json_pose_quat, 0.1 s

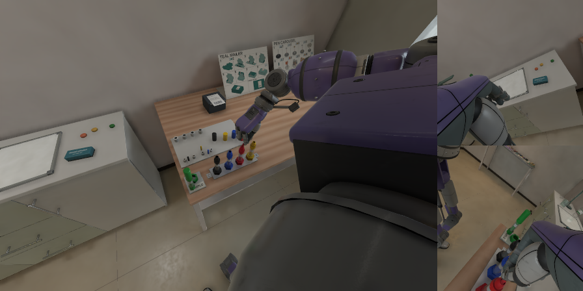R 291 -390 159, 0 -1 -100, 24 97 -1, 0, tips 14 41 125, 17 50 125, 6 43 67, -10 41 59. L 446 265 445, 0 0 -100, -100 0 0, 96, tips 15 12 123, 21 -106 124, 4 -106 125, -13 -107 122. Base. Head -45 50. Camera 104 -54 577, 45 -45 -77, -71 -71 0
{"right": {"position": [0.291, -0.390, 0.159], "rotation": [0.001, -0.121, -0.993, 0.003], "gripper": 0.000, "thumb": [0.014, 0.041, 0.125], "index": [0.017, 0.050, 0.125], "middle": [0.006, 0.043, 0.067], "ring": [-0.010, 0.041, 0.059]}, "left": {"position": [0.446, 0.265, 0.445], "rotation": [0.000, -0.707, 0.707, -0.001], "gripper": 0.096, "thumb": [0.015, 0.012, 0.123], "index": [0.021, -0.106, 0.124], "middle": [0.004, -0.106, 0.125], "ring": [-0.013, -0.107, 0.122]}, "base": [0.000, 0.000, 0.000], "head": [-0.785, 0.873]}

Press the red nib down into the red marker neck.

{"right": {"position": [0.289, -0.389, 0.147], "rotation": [0.004, -0.130, -0.992, 0.000], "thumb": [0.015, 0.043, 0.124], "index": [0.017, 0.049, 0.125], "middle": [0.006, 0.045, 0.067], "ring": [-0.010, 0.042, 0.059]}, "left": {"position": [0.447, 0.264, 0.445]}}
